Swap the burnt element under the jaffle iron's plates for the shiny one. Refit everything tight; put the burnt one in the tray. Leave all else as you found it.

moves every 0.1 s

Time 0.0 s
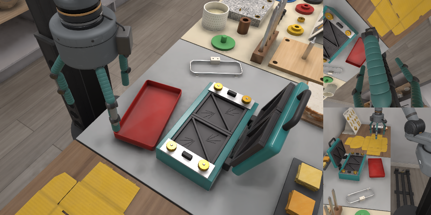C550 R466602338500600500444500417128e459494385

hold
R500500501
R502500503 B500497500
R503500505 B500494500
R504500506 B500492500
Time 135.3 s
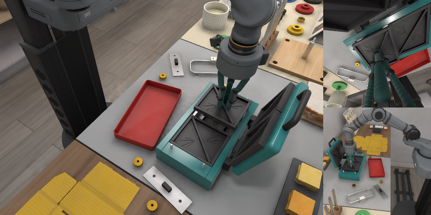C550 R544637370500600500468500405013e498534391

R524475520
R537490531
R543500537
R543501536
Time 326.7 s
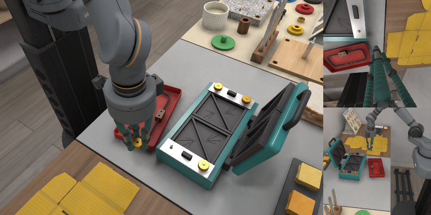C550 R482634334500600500520500402025e456520369

R518494502500459500500
R522498503499459500500
R523499503499459500500
R524500503500460500500
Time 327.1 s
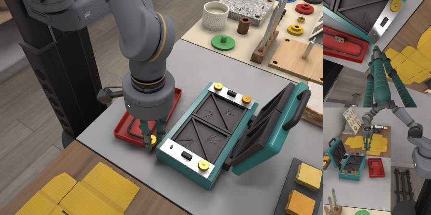C550 R491633336500600500573500432025e461522371

R525500503500460500500
R524501503500460500500
R522502503500459499500
R516506502499461499500
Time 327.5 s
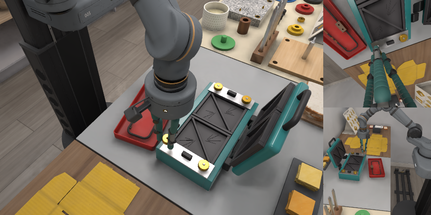C550 R501634337500600500599500486025e468525371

R510510501499465499500
R505507500500479500500
R502502500500493500500
hold
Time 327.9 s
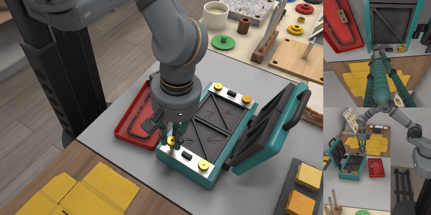C550 R503636337500600500599500512025e470528371

hold
R500502500500500500500
R500505500
R500507500
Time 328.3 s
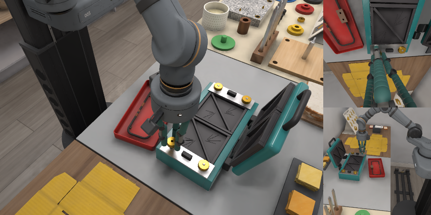C550 R503638337500600500599500512025e470528371

R500507500
hold
R500501499
hold
hold
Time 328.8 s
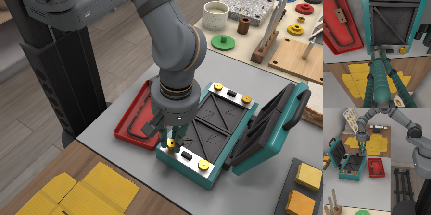C550 R503639337500600500599500512025e471529370

R500504500
R500509500500504500500
R500507500500524500500
R500502500500545500500
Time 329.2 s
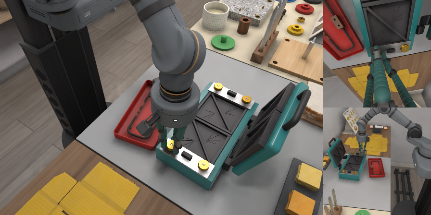C550 R503641337500600500599500487025e471530370

R500502500500556500500
R500502500500559500500
R500502500501559500500e499501499
R500502500501559500500
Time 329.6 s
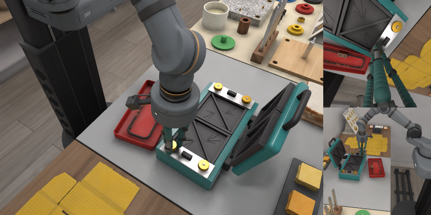C550 R503641337500600500555500416025e472530369

R500502500500559500500
R500502500500559500500
R500502500501559500500
R500502500501559500500
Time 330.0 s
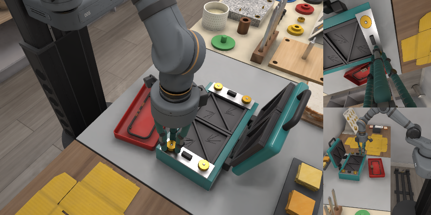C550 R503641337500600500470500404025e473529369

R500502500500559500500
R500502500500559500500
R500502500500559500500
R500502500500558500500
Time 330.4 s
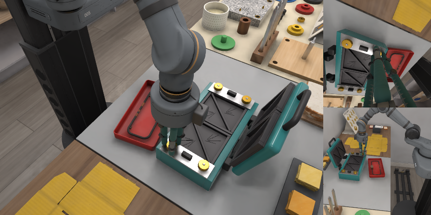C550 R503641337500600500408500461025e474528370

R500502500500558500500
R500502500500559500500
R500502500500559500500e500501499
R500502500500559500500
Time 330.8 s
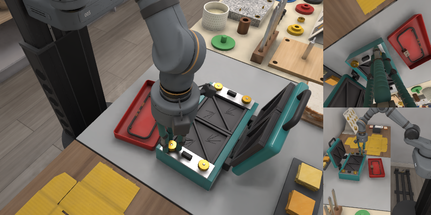C550 R503641337500600500411500546025e475527370

R500502500500559500500
R501502500500559500500
R501502500500559500500
R500502499500558500500
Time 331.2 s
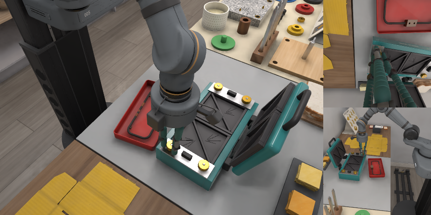C550 R503641337500600500478500598025e477527370

R500502499500558500500
R500502499500559500500
R500502499500559500500
R500502499500555500500
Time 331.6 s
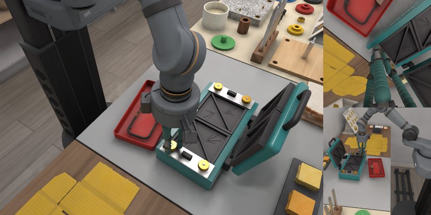C550 R503641337500600500560500580025e478527371

R500502499500535500500
hold
hold
hold
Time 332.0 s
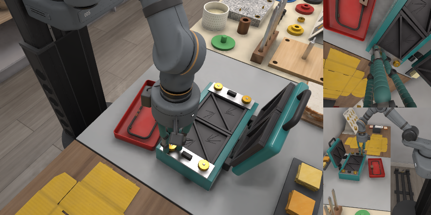C550 R503641337500600500575500566025e479526371

R500502499500500500510
R500502499500500500508
hold
hold
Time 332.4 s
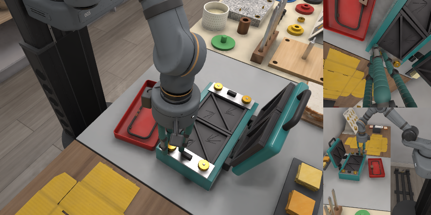C550 R503642337500600500575500566035e479527371

R500500500500488500500
R500500500500466500500
R500500500500450500500
R500499500500446500500
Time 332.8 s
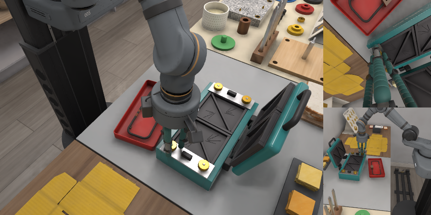C550 R503642337500600500530500595033e479527371

R500499500500445499500
R500500500500445499500
R499500501500445500500
R500500501500445500500
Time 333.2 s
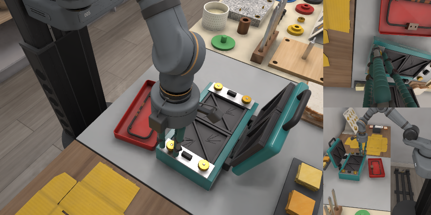C550 R503642337500600500450500587033e477527370

R500500500500445500500
R500500500500445500500e494503498
R500500500500445500500
R499500500500445500500
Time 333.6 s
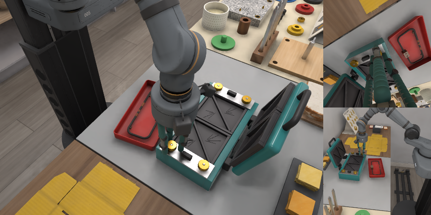C550 R503642337500600499402500522033e475528370

R500500500501445500500
R500500500501445500500
R500500500500445500500
R499500500500445499500
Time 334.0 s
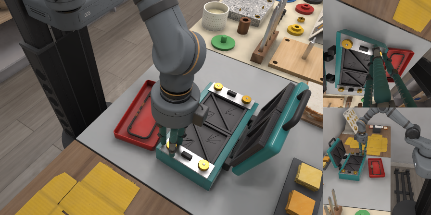C550 R503642337500600500418500443033e474528370

R500500500500445500500
R500500500500445500500
R500500500500445500500
R500499500500445500500
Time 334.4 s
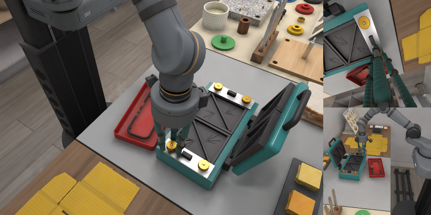C550 R503642337500600500486500401033e473529370

R500499500500445500500
R500500500500445500500
R500500500500445500500
R500500500500445500500
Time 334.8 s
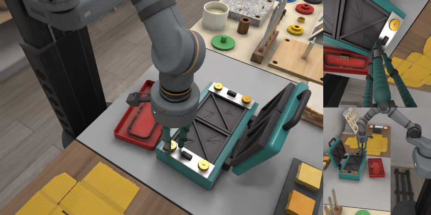C550 R503641337500600500564500423033e472529370

R500500500500458500486
R500500500500480500500
R500500500500494500500
hold
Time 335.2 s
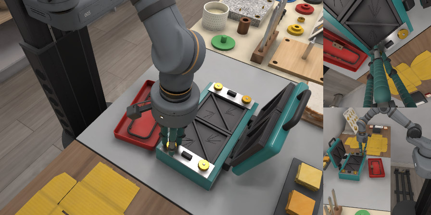C550 R503641337500600500583500445026e472529370

hold
R500500500500501500500
R500500500500501500490
hold
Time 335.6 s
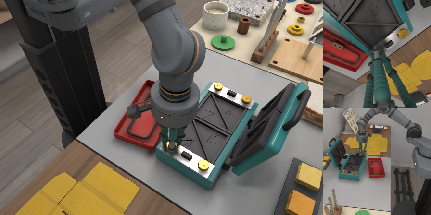C550 R503641337500600500583500444025e472529370

R499500500500512500500
R499500500500534500500e498502500
R499500500500550500500
R499500500500555500500
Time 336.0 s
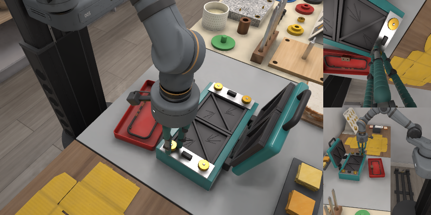C550 R503641337500600500542500409025e472530370

R499500500501555500500
R499500500501555500500
R499500500500556500500
R499500500500555500500
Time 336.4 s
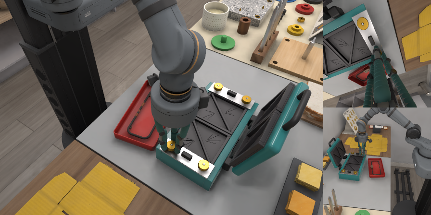C550 R503641337500600500462500408025e473529370

R499500500501555500500
R499500500501555500500
R499500500500555500500
R499500500500555500500
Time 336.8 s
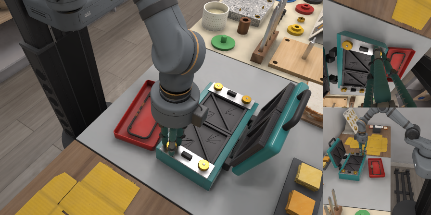C550 R503641337500600500406500465025e474528370

R499500500500555500500
R500500500500556500500
R500500500501555500500
R500500500501555500500
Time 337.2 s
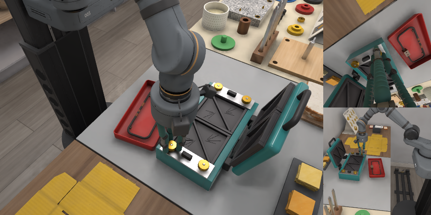C550 R503641337500600500411500546025e476527370

R500500500500555500500e500500500
R500500500500555500500
R500500500500555500500
R500500500500556500500
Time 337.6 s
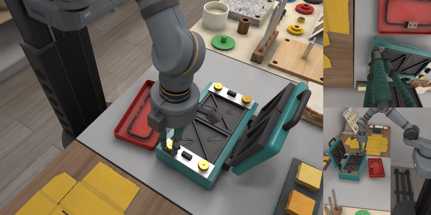C550 R503641337500600500474500597025e476527370

R500500500500555500500
R500500500500555500500
R500500500500555500500
R500500500500555500500
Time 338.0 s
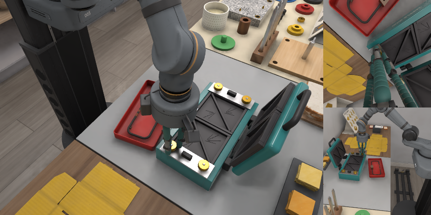C550 R503641337500600500554500584025e478526371

R500500500500543500500
R500500499500521500500
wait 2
R500500499500500500510
R500500499500500500508
hold
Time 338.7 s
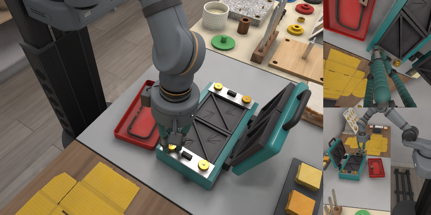C550 R503641337500600500576500566025e479526372

hold
hold
hold
R500500501500496500500
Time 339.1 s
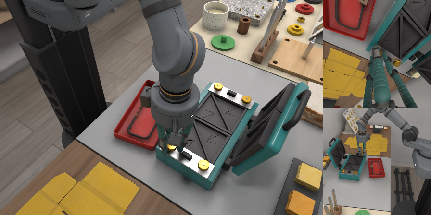C550 R503641337500600500575500566033e479527371

R500500501500477500500
R500500500500456500500
R500500500500447500500
R500500500500445500500
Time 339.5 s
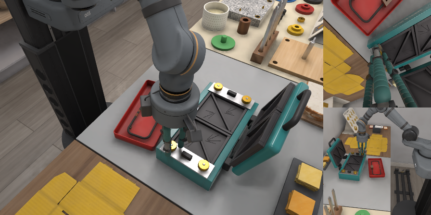C550 R503641337500600500531500595033e478527371

R500500501500445500500
R500500500500445500500
R500500500500445500500
R500500500501445500500
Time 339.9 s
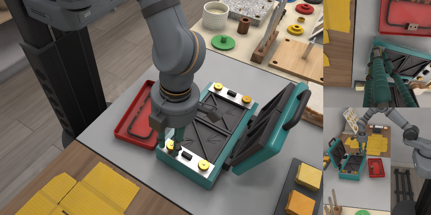C550 R503641337500600500451500587033e477527371

R500500500501445500500e493503497
R500500500500445499500
R499500500500445499500
R500500501500445500500
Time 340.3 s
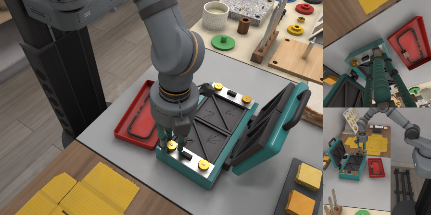C550 R503641337500600500403500522033e475528370

R501500500500445500500
R500500500500445500500
R499500500500445500500
R500500500500445500500
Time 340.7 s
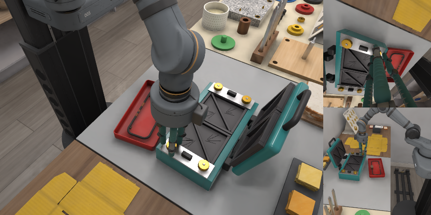C550 R503641337500600500418500443033e474528370

R500501500500445500500
R500501500500445500500
R500500500500445500500
R500499500500445500500
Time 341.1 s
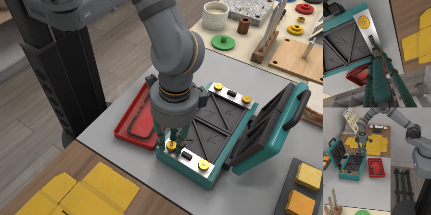C550 R503642337500600500486500401033e473529370

R500500500500445500500
R500500500500445500500
R500500500500445500500
R500500500500449500486
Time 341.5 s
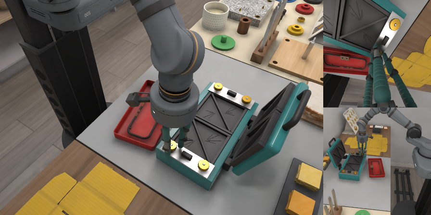C550 R503642337500600500564500423033e472529370

R500500500500468500500
R500500500500488500500
hold
R500500501
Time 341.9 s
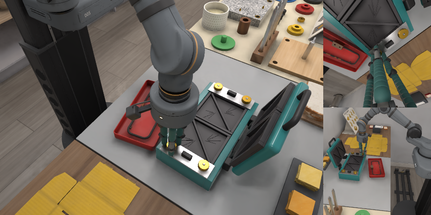C550 R503642337500600500583500445026e472530369

hold
R500500501500501500490
hold
R500500501500504500500
